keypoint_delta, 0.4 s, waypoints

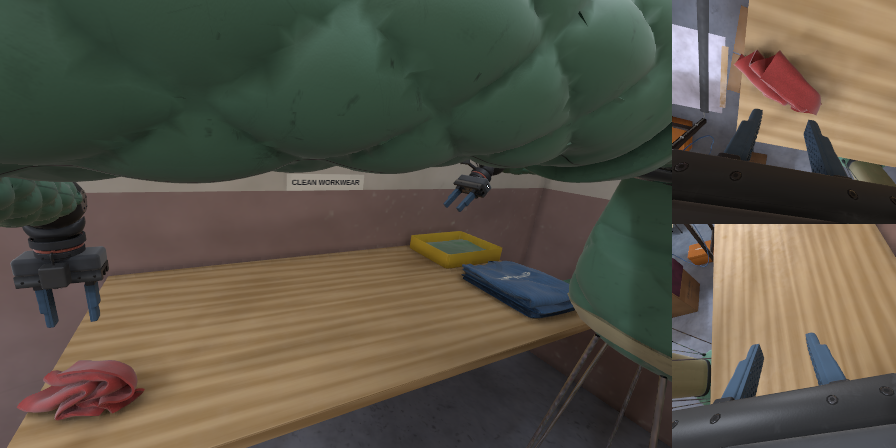R 418 202 1004, -64 71 -29, -40 0 92, 49. L -444 338 465, -1 100 0, 92 1 40, 49. Base. Camera 531, 2 28 96, 100 -7 0

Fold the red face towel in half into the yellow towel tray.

R500500500 L487512500504499470501500529 B500500500
